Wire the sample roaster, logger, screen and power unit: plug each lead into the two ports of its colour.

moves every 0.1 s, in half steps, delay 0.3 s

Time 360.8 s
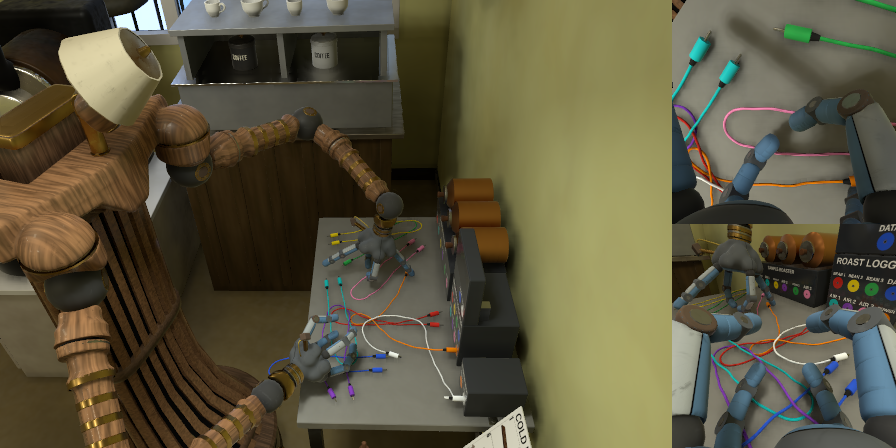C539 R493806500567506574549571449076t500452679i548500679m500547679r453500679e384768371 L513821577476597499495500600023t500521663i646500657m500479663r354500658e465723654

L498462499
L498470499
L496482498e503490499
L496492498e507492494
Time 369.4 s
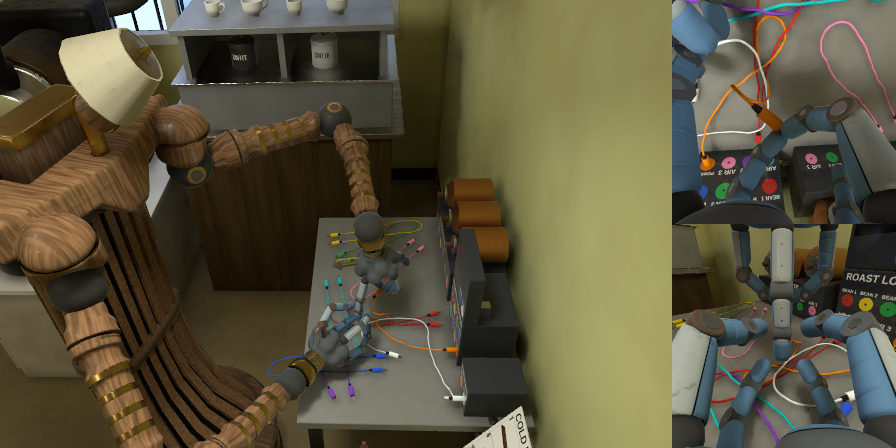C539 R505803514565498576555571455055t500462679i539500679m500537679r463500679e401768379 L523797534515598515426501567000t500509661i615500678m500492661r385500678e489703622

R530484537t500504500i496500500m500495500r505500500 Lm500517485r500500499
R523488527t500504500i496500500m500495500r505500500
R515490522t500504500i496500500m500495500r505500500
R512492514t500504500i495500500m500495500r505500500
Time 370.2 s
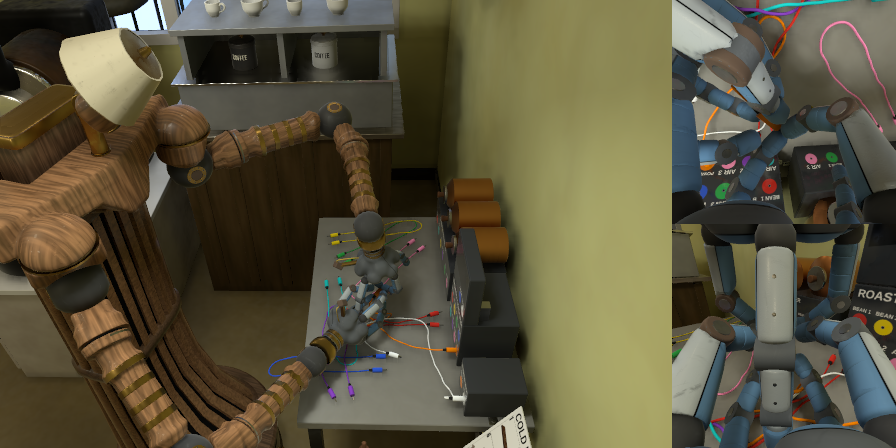C539 R518798527564496576556571456034t500472679i530500679m500525679r475500679e412774392 L523797534515598515426501567000t500509661i615500678m500492661r385500677e489703622

Rt500504500i495500500m500494499r506500499
Rt500504500i495500500m500494500r506500500
Rt500504500i495500500r505500500
Rt500504500i495500500m500495500r505500500
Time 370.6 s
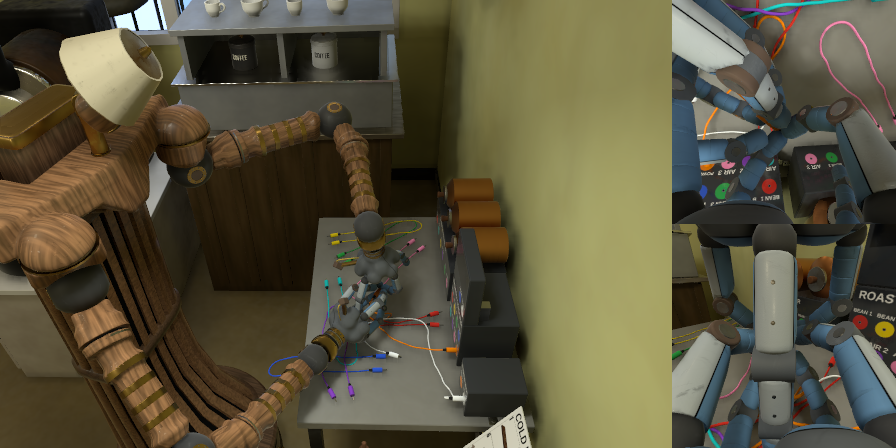C539 R519798528564497576555571456022t500477679i524500679m500519679r482500679e412774394 L523797534515598515426501567000t500509661i615500678m500492661r385500677e489703622

Rt500499500i494500500m500494500r506500500
Rt500499500i494500500m500494500r501500500
Ri494500500m500494500r500500499
Rt500505498i494500496m500494496r508500495 Lt500494495m500513488
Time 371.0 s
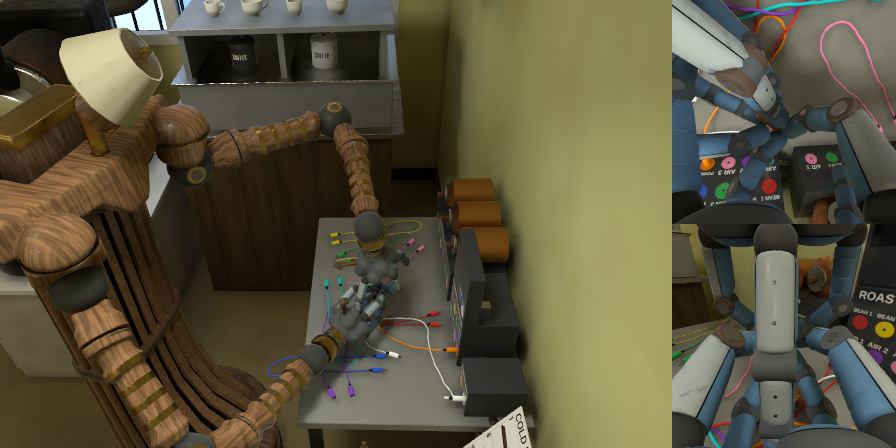C539 R518798528564496576556571456013t500481679i519500679m500513679r487500680e412774394 L523797534515598515426501567000t500509661i615500678m500492661r385500677e489703622

Rt500510495i487500491m500487491r517500491 Lt500498498m500505496
Rt500513494i483500489m500483488r521501489 Lt500501500m500499500
Rt500511494i484500490m500485490r517500490 Lt500501500
Lt500502500m500497500
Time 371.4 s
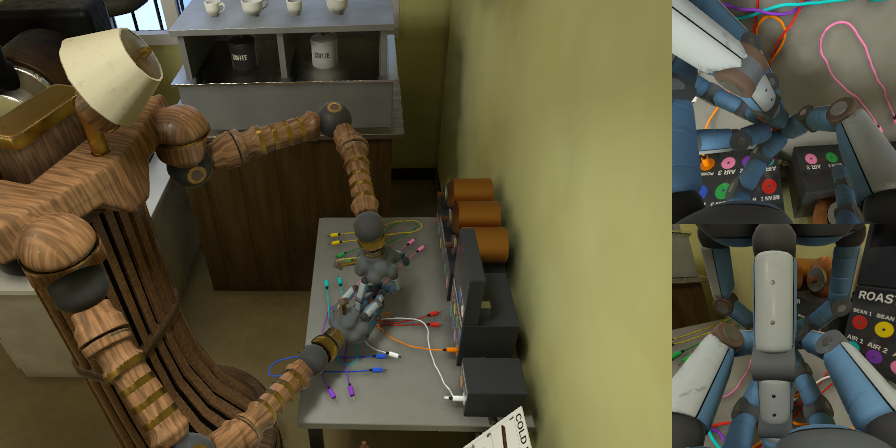C539 R518798528565496576556571456010t500480679i516500680m500510680r487500679e412774393 L523797534514598515426501567000t500510661i615500678m500492661r385500677e489703622

Rm499485490r517499490 Lt500503500m500497500
Ri483500490 Lt500506501i510500495m500493501r490500495
Lt500509501i517500491m500490501r484500491
Rt500511494m499484490r518499489 Li521500487r478500488
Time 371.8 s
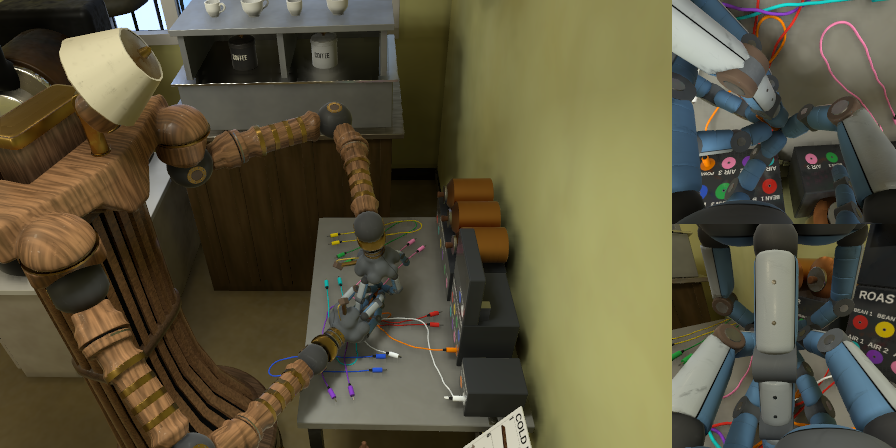C539 R519798528564496576556571456008t500481678i516500679m501509679r489500679e412774394 L523797534514598515426501567002t500511661i615500678m500490661r385500677e489703622

Li516500489m500494501r484500490
Rt500512493i482500489m499483489r519499488 Li515500489r488500492
Rt500513493i481500488m499482488r520499487 Li512500491r491500493
Rt500514492i479500487m499480487r522499486 Li512500491r493500494
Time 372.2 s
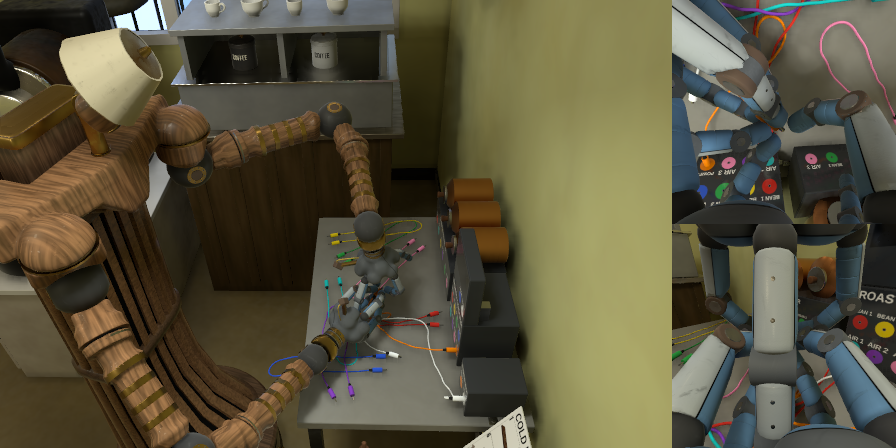C539 R519798528564497576556571456008t500482678i515500679m501509678r489500679e412774394 L523797534515598515426501567020t500520662i631500669m500481662r366500667e489703622

Li515500487
L495496496i516500486r498500498
Rr522498486 L502494505i517501484
R498498504501500498500 L513490516i519501482e494494513
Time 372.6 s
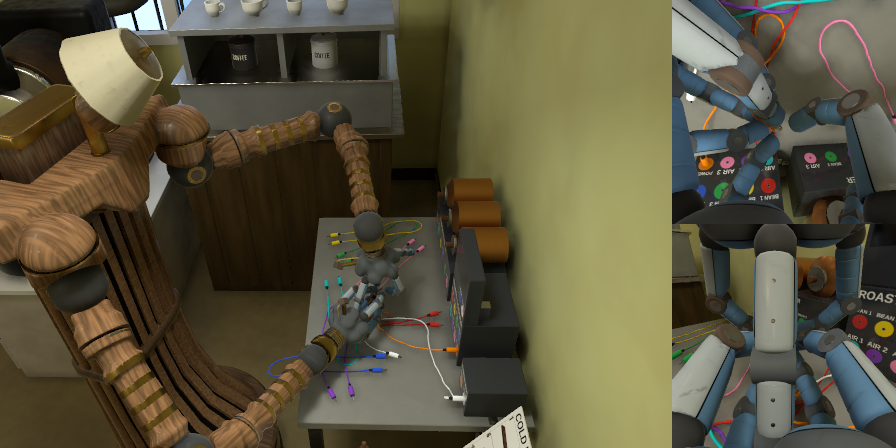C539 R518798528564497576555571456007t500482678i515500678m501509678r490501679e412774393 L524797534515598516426501567022t500521662i635500666m500479663r356500659e489703622

Re516488503 L531478535i516501485e489484521
R500498500 L544464549i512500488
R503502488499504502500 L545442552i501500498
R507498475498510504500 L538422543i494499506
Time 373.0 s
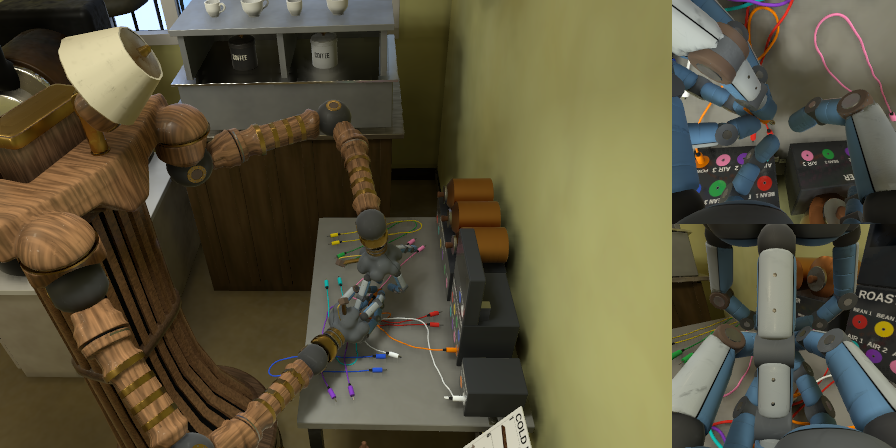C539 R518798528564497576555571456007t500482678i515500678m501509678r490501679e412774393 L526795537515598516426500567022t500521662i647501657m500479663r354500657e489702623

R507500464498514504500e474518495 L522428525i493499507e489462510
R509500458498516506500 L507440509i496500505e496468500
R513504455497516507500 L503446503500500500500i497500503e497474497
R516504453497520507500t501515491m500480487 L497454507499500502500e494480504
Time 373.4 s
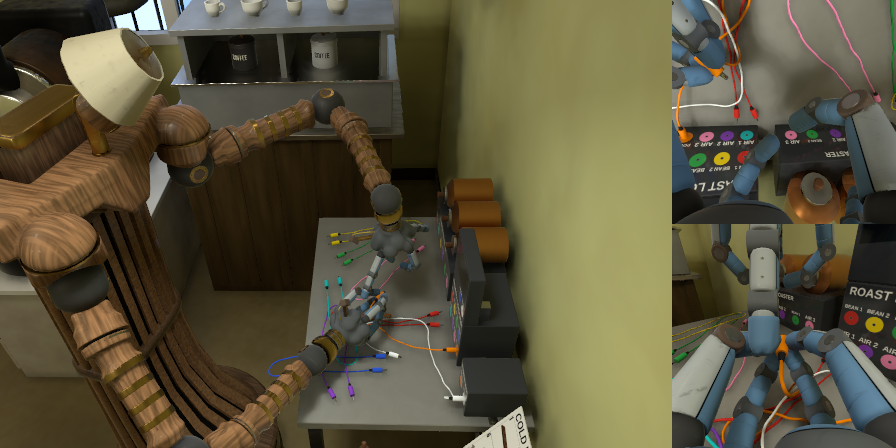C539 R520799525568499573552571453007t500482678i515500678m501509678r490501679e409777393 L536783548515598515426501567022t500521662i650500654m500479663r354500657e484696631

R524508434495528511500 L476468520496500505500i499500501e483490523
R530510415494534515500 L452490531492500508500i503500498e473504543
R532510407493536517500 L438526538492500509500i503500497e468528554
R532510405493538517500 L437556540492500509500i501500499e467544556
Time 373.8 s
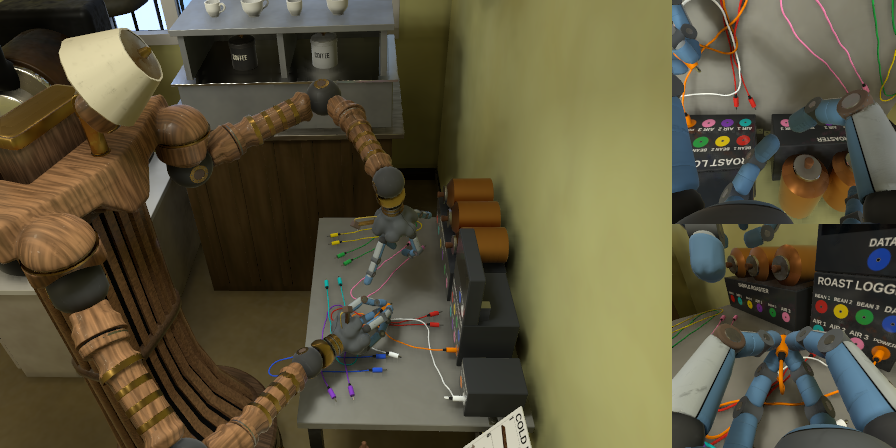C539 R524800514578504563541573445007t500482678i515500678m501509678r490501679e411769388 L536772549513598514426501567022t500521662i644500660m500479663r354500657e482689632

R534512406491538516500 L439570541489500510500i501500499e466556553
R538512407491538516500t500514493m499479486r523499486 L439570539489500510500e463554551
R541516411494538515500 L438564537492500509500
R546522418494538515500 L444556533494500508500
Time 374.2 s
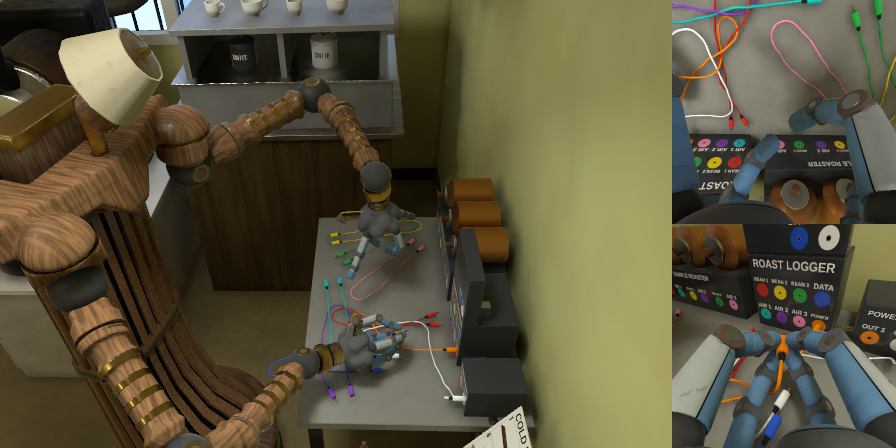C539 R532803493590517540515573433007t500482678i515501678m501509678r490501679e417756382 L523780558507599507426500567022t500521662i644500659m500479663r354500657e474693644

R556530437494538515500 L461538525496500505500
R559538460494534513500 L475524513
R545534480496524509500 L489510506499500502500
R529522493498516506500
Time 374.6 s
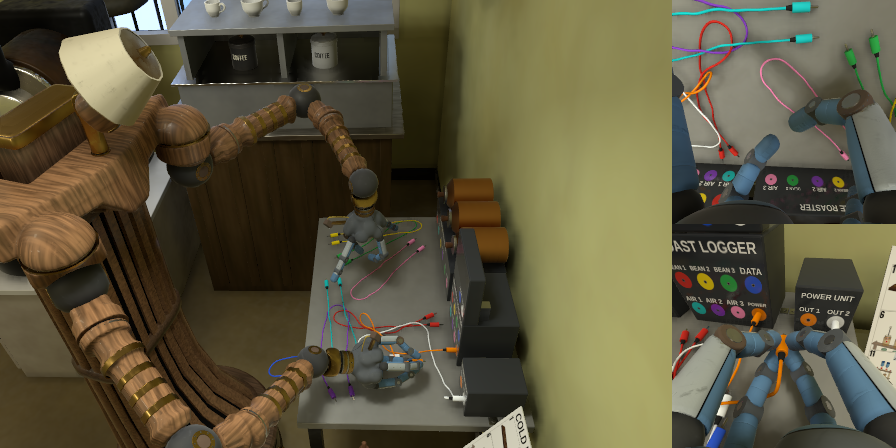C539 R543809474595529513488569429007t500482678i515501678m501509678r490501679e421749383 L511793565501600501426500568022t500521662i644500659m500479663r354500657e465704656

R511508500498508504500
R500500500
hold
L496498498
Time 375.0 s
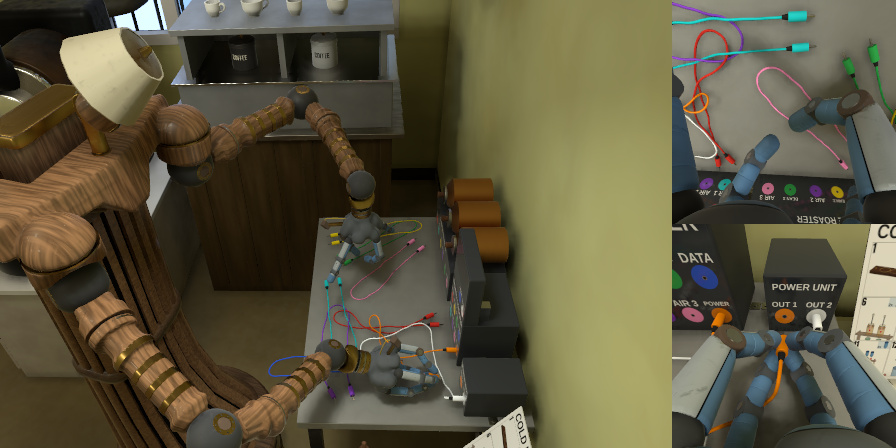C539 R552816469593535497473566430007t500482678i515501678m501509678r490501679e430750392 L509796567500600500426500567022t500521662i644500659m500479663r354500657e463706658

R500498500
R507498499501500498500t500512494i482499490m499482489r520499488
R517498496502498496500t500511494i483499491m499484490r518499489
R528500495500494496500t500510494i485499491m499485491r517499490
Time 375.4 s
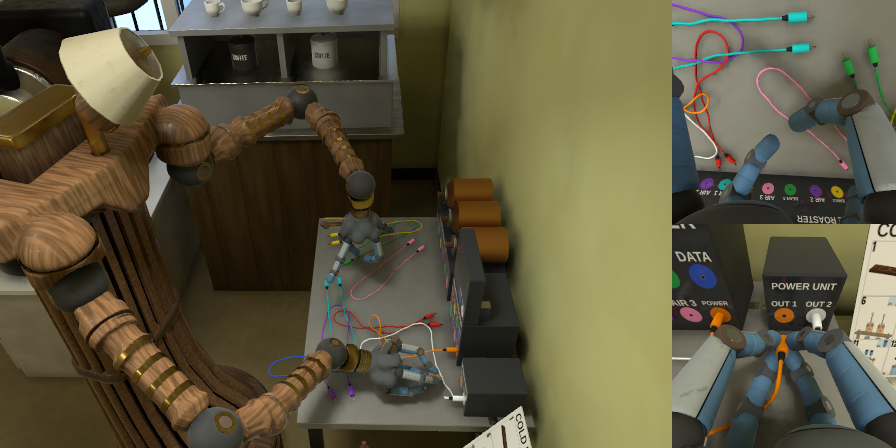C539 R552816469593536497472566430007t500482678i515501678m501509678r490501679e430750393 L509796566500600500426500567022t500521662i644500659m500479663r354500657e463706658

R537500494501492494500t500509495i485500492r516499491
R535502494501494494500i486500492m499486492
R526506496r515499491
R516508498501498498500m499487492
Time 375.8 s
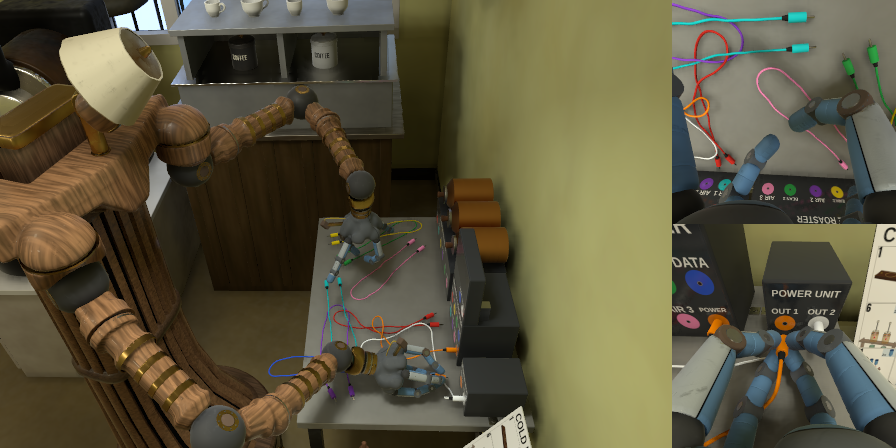C539 R557816469594534499476566429008t500482679i516500679m501509679r489501679e431750394 L509796567500600500426500567022t500521662i644500659m500479663r354500657e463706658

R512508498t500508496i487499493r515499492
R508508497
R508506497m499487493
R506504496
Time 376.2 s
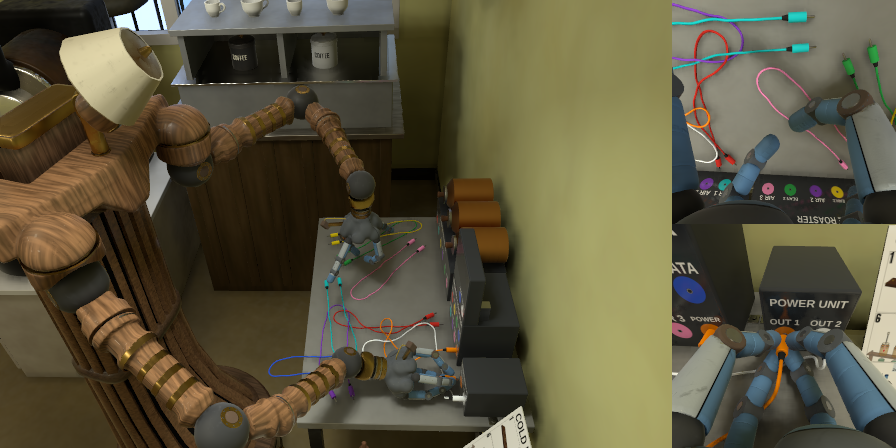C539 R563818469595531501479567429008t500482679i516501679m501510679r489501679e432751396 L509796567500600500426500567022t500521662i644500659m500479663r354500657e463706658

R503502499
R503502499
R503504499
R504504500
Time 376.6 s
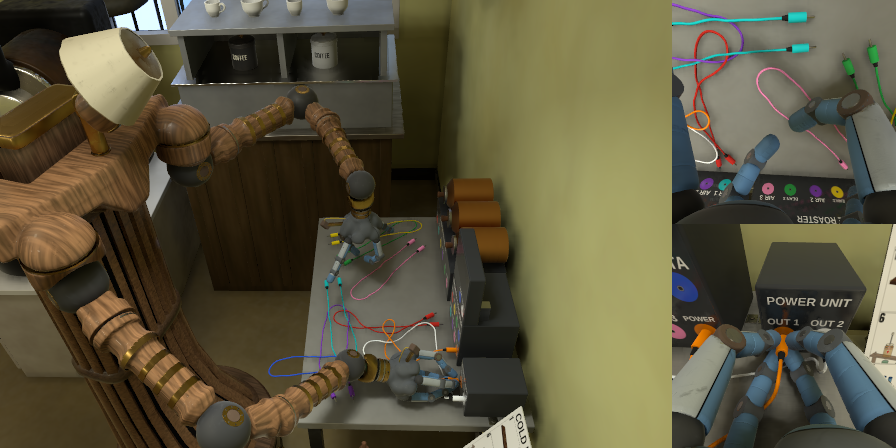C539 R564819468595531501479567429008t500481679i516500679m501509679r489501680e433752398 L509796567500600500426500567022t500521662i644500659m500479663r354500657e463706658

R503506499
R503504499
hold
R501502498
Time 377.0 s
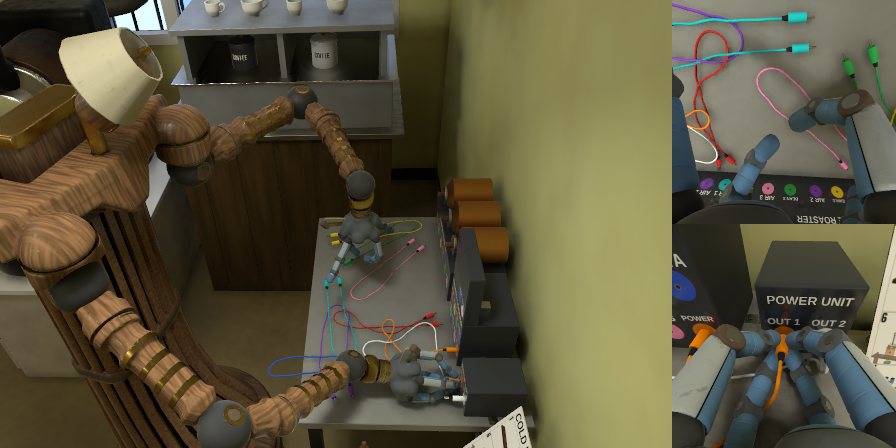C539 R565820468595531501479567429008t500481679i516500679m501509679r489501680e433753399 L509796567500600500426500567022t500521662i644500659m500479663r354500657e463706658

hold
Rt500513493i481500489m499481488r521499487
R503504499t500525483i464500473m499464471r538499470
R505508498t500537471i450500453m499450450r552499448
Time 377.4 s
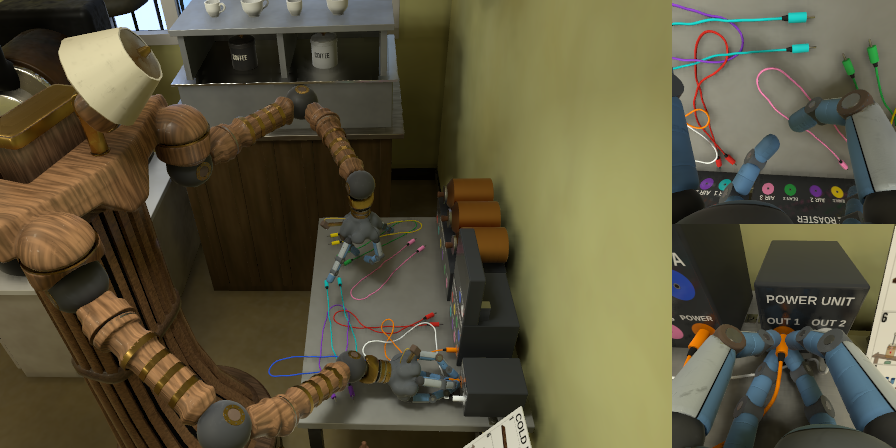C539 R565820468595531501479568429008t500481679i516500679m501509679r489501680e433753399 L509796567500600500426500567022t500521662i644500659m500479663r354500657e463706658

R505506498t500538470i448499450m499449447r553499445
R508506497499500502500i449499451
R512506497
R515506496
R517506496
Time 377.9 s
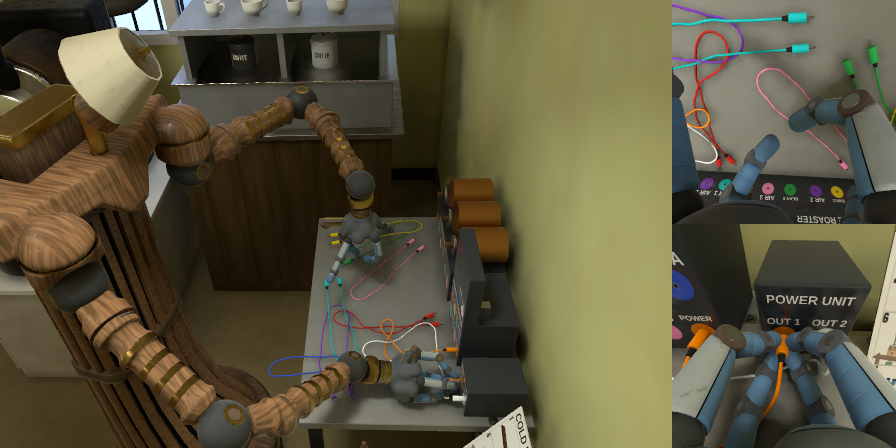C539 R566821468595530502480568429006t500483678i514501678m501508678r491501679e433754399 L509796567500600500426500567022t500521662i644500659m500479663r354500657e463706658

R518504495
R520504493
R522506494
hold
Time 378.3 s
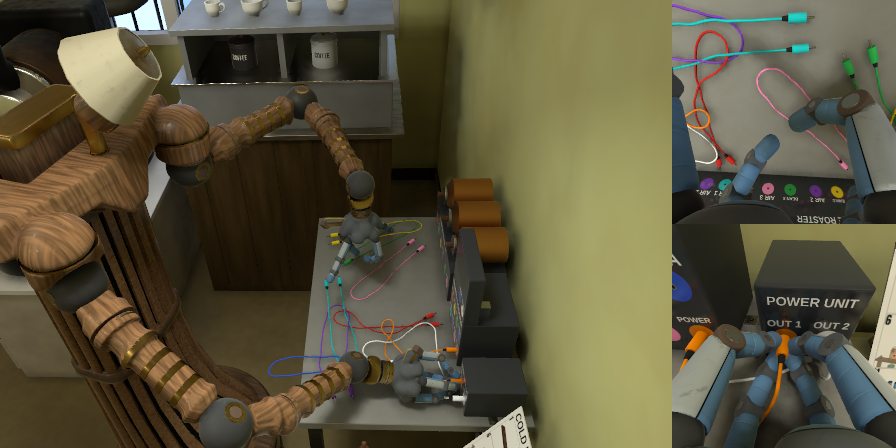C539 R567821469595531502480567429005t500483677i512506676m501508678r491501678e434753400 L509796567500600500426500568022t500521662i644500659m500479663r354500657e463706658

R518504493
R509502493
R501502494
R495502496
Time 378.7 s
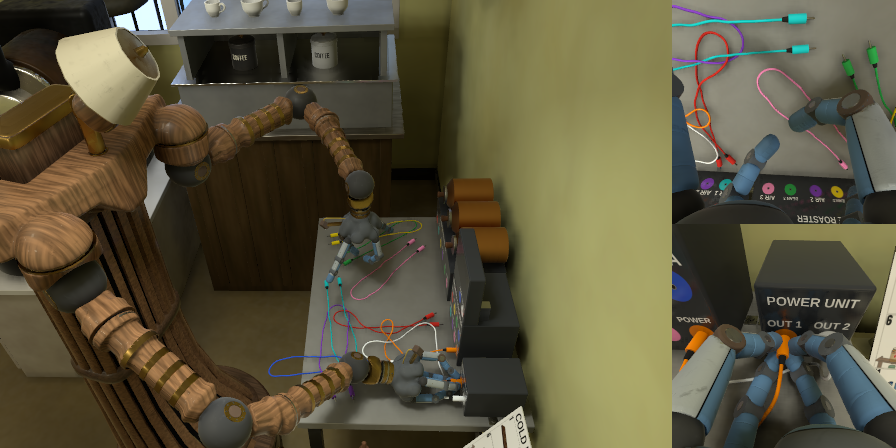C539 R567821469595530502480567429005t500484677i512506677m500509678r491500679e434754401 L508795566500600500426500568022t500521662i644500659m500479663r354500657e463706658

R494502498
hold
hold
hold
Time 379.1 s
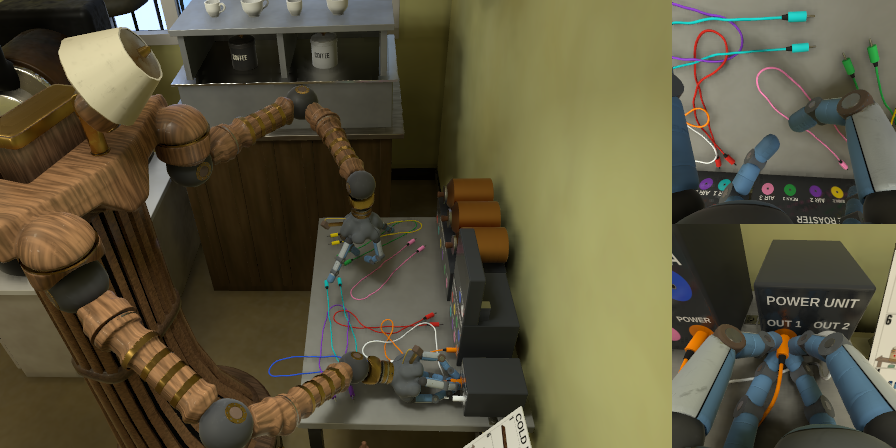C539 R567821468595531502480567429005t500483677i512506677m500509678r491500679e434753400 L509796567500600500426500567022t500521662i644500659m500479663r354500657e463706658

hold
R499502497t500535473i453495455m500451450r551500449 L511500496501490498500
R502502496t500520484i470496474m500469471r532500470 L525504493503478497500
Rt500490498i508496496m500509495r492500495 L538508488506460496500e533500469
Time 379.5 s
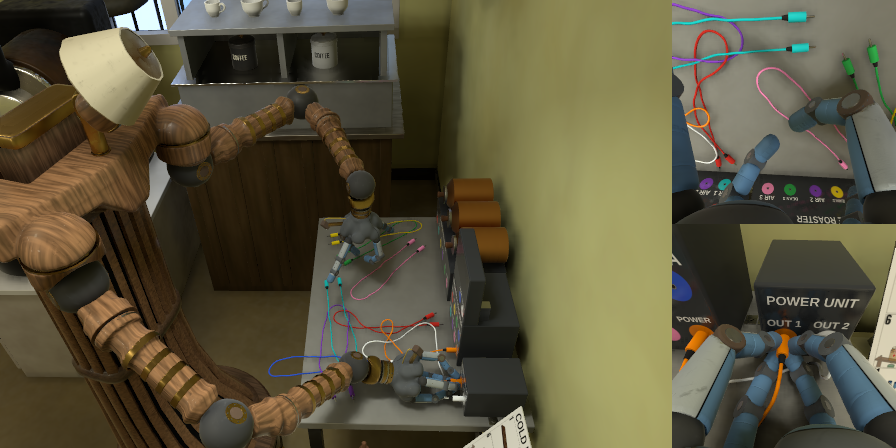C539 R567821468595531502480567429006t500483677i512505677m500509678r491500679e434753400 L509796567500600500426500567022t500521662i644500659m500479663r354500657e463706658

Rt500471502i533496502m500537501r464500501 L548508486509444493500e542496459
Rt500468503i535496504m501539503r459500502 L549508486511434494500e547504451
Rt500467505i531497505m499539505r457501503e500508504 L547508488513432495500e547508446
R496510498t500473504i524497504m496529502r466504500 L547510488514432497500e548510444
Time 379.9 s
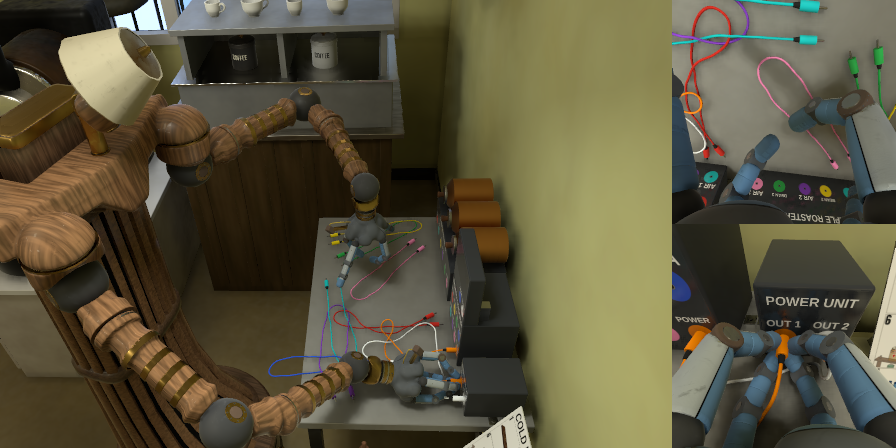C539 R567821468595531502479567429008t500481675i513505675m499509676r490500676e434753400 L514797566501600503416500554022t500521662i644500659m500479663r354500657e466706655

R494514499t500478504i521496504m495523501r472505499 L549512486513432499500e547512442
R487514501t500482504i519496504m494522502r476506501 L553514488513430499500e544512438
R473514501t500502500i502498502m495501501r496507502 L551520487513432501500e543516436
R455508504t500518497i488499498m495488498r511508500 L551532487511442500500
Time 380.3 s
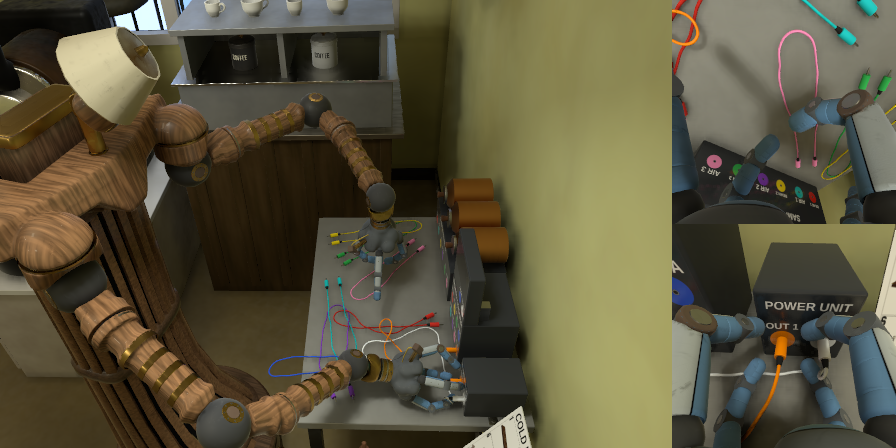C539 R566819468594533502478567429067t500454676i540502676m505541677r457493676e434751399 L524799563500599513400499505022t500521662i644500659m500479663r354500657e476707644

R437498505499498497500t500525494i474500492m494478494r521508496 L549544488508454501500
R421470505500492496500 L529542493506474501500
R414446507501486492500t500496502i512500504m499513504r488503504 L509534495503492499500
R407446519502478490500r479501507 L498516499
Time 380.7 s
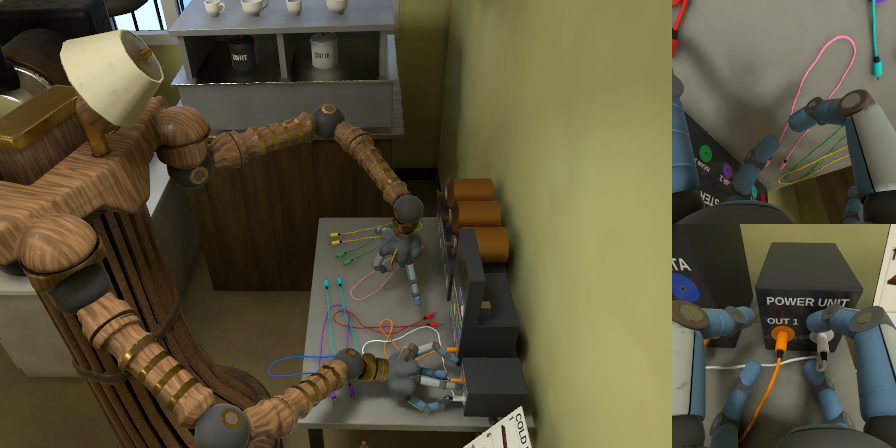C539 R562819468595532501478567429074t500447678i545500678m505541676r456493676e432753396 L536804561490598520410500456022t500521662i644500659m500479663r354500657e485711631

R402464534505468489500t500491504r483500506
R404480546506460487500r495500502
R405492548506458487500
R403496552507454488500
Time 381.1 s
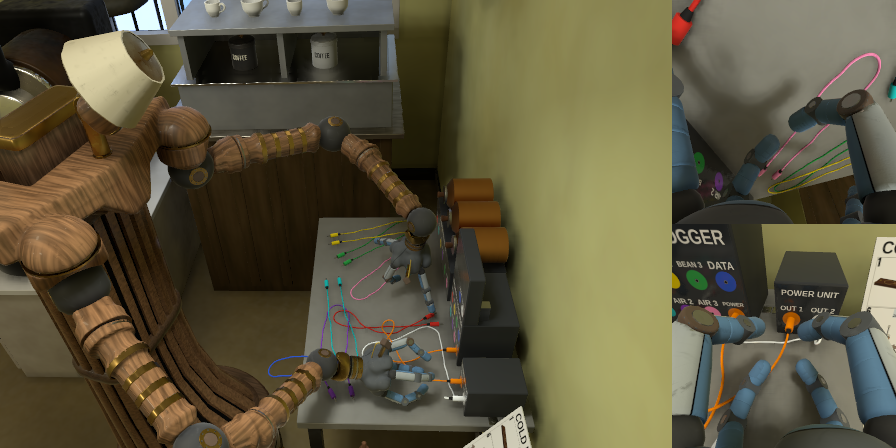C539 R544811470595529511488569428065t500455677i540500677m500540677r457500677e422750384 L541812560486597521416500446022t500521662i644500659m500479663r354500657e488717626

R403496552508454486500r501500499
R407496549506458485500e397570486 L496498498
R413496545506460487500e390588503
R431496538504468491500e400588514
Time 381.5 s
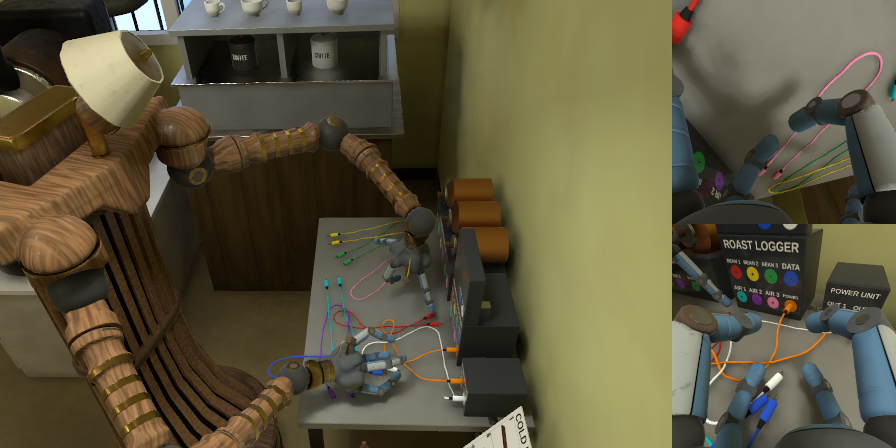C539 R524807482590519540515571432075t500452679i547500679m500547679r452500679e407753373 L541812561487597521416500446022t500521662i644500659m500479663r354500657e487717626

R451500527502480494500
R464496522503486497500
R467496521503488497500e443558526
R468496519502488496500e471526511
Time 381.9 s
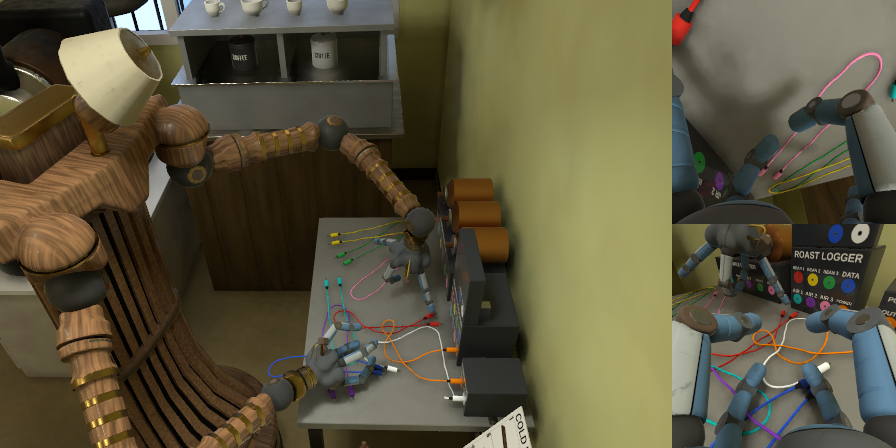C539 R506806492577510563538571442075t500452679i547500679m500547679r453500678e387768372 L541812560487597521416500446022t500521662i644500659m500479663r354500657e487717626

R465494520502490496500e508486492
R465492520502490496500e532460477
R468496519501492498500e536458478
R482498512e525472487
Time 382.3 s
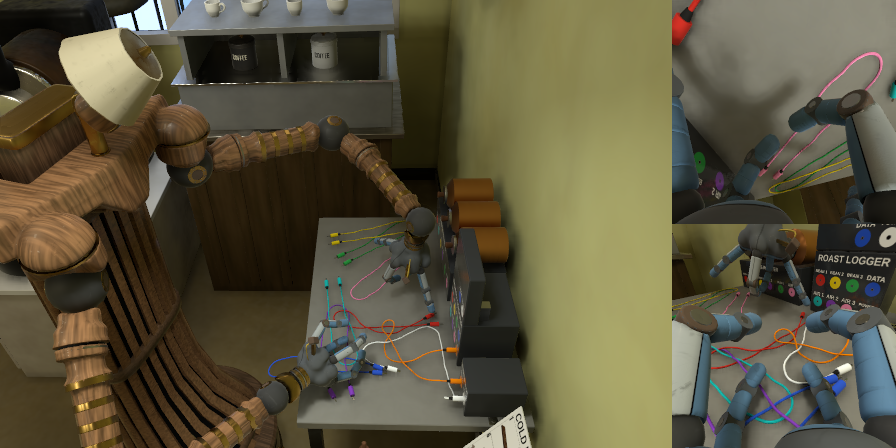C539 R499807496571507570545571446075t500452679i547500679m500547679r453500678e376778375 L541812560487597521416500446022t500521662i644500659m500479663r354500657e487716626

Re518484495
Re512490497
Re510492498
Re510492498
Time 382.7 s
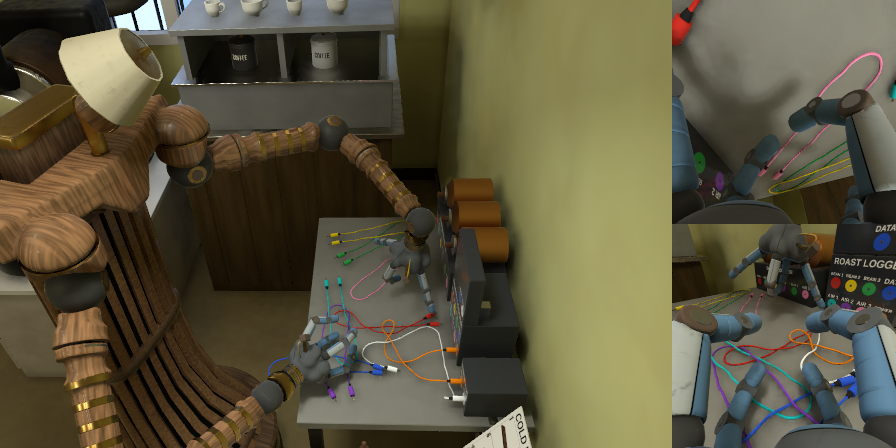C539 R493806499568506573548571449075t500452679i547500679m500547679r453500678e379773372 L541812560487597521416500446022t500521662i644500659m500479663r354500657e487716626

Re510494498
L498500499
L500504500
L504512500
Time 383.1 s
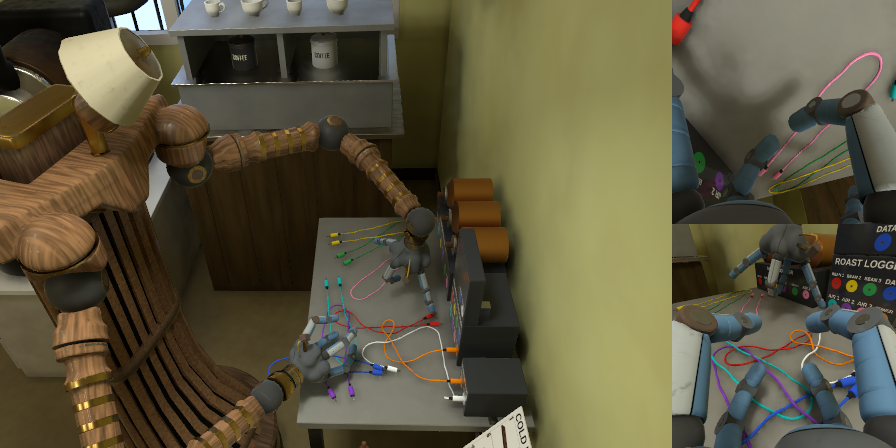C539 R493806500568506573549571449075t500452679i547500679m500547679r453500678e379772372 L541812560487597521416500446022t500521662i644500659m500479663r354500657e487716626

L509526500
L510538502
L502538510
L493528521
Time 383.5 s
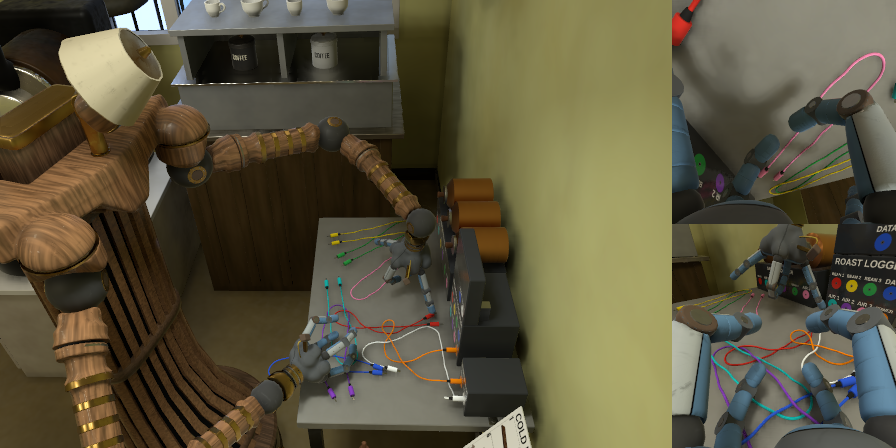C539 R493806500568506573549571449075t500452679i547500679m500547679r453500678e380772372 L541814560487597521416500446022t500521662i644500659m500479663r354500657e488718625

L481514533e488502523
L477502544i502500498
L477498549
L477500549
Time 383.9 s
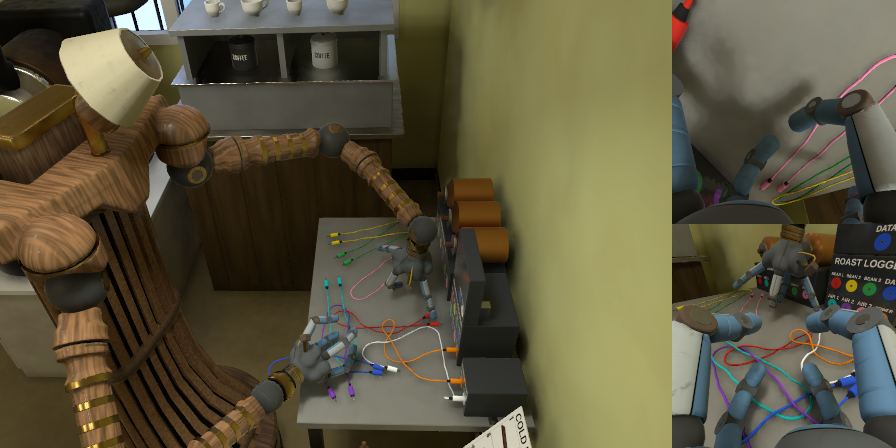C539 R493806499568506573549571449075t500452679i547500679m500547679r453500678e380772372 L542822563487597521416500446022t500521662i645500659m500479663r354500657e487722625

L477498549
L476498546i502500498
L474498545e476490535
L474498545i502500498
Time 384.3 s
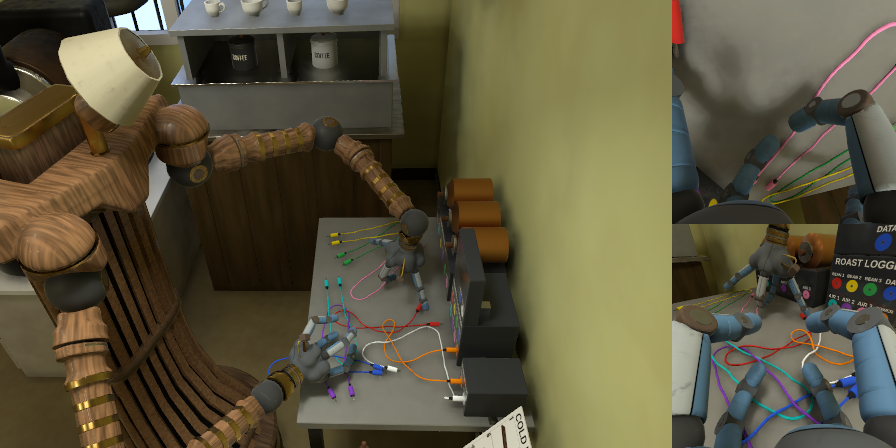C539 R493806500568506573549571449075t500452679i547500679m500547679r453500678e380772372 L538822573487597521416501446022t500521662i644500659m500479663r354500657e482721634

L473498547499500502500i503500497
L474498545i502500498
L474498545i503500497
L472498545
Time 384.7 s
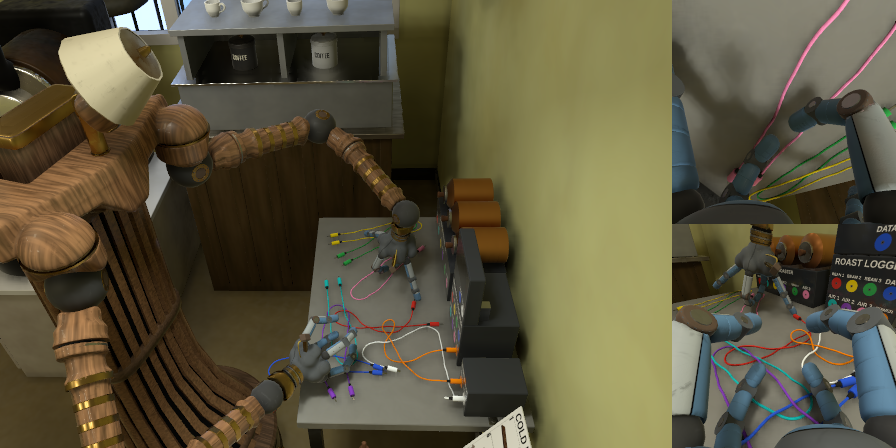C539 R493806500568506573549571449075t500452679i547500679m500547679r453500678e380771372 L533822583488597521416501446022t500521662i644500659m500479663r354500657e476720643

L470498544e475490528
L468498543
L467498542
L469492537i502500498
